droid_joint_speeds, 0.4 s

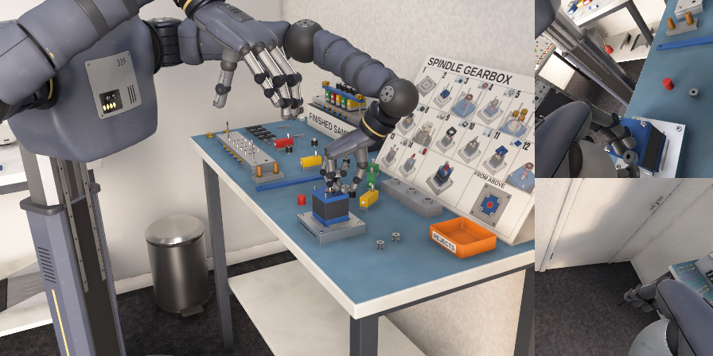R joints 99 43 -66 103 -109 98 -126, 559 -183 384, 0 0 -100, 100 0 0, 96, tips 15 -12 123, 21 106 124, 4 106 125, -13 107 122, -28 104 102. L joints 89 25 -106 59 122 -104 -139, 533 199 108, -1 0 -100, 99 14 -1, 17, tips 15 -31 124, 24 -63 126, 7 -63 126, -10 -41 66, -21 -39 59. Torso joints 745. Base. Camera 939 -806 575, -47 80 -38, 87 49 -5

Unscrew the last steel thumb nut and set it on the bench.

[0.00, 0.00, 0.00, 0.00, 0.00, 0.00, 0.00, 0.00, 0.000, 0.000, 0.000, 0.000, 0.000, 0.000, 0.000, 0.000, 0.000, 0.000, 0.000, 0.000, 0.000, 0.000, 0.000, -0.01, 0.03, 0.02, 0.01, 0.03, 0.03, 0.10, 0.93, 0.002, -0.010, 0.002, 0.000, 0.015, 0.000, 0.000, 0.015, 0.000, 0.000, 0.000, 0.000, 0.000, 0.000, 0.000, 0.000, 0.000, 0.000, 0.000]
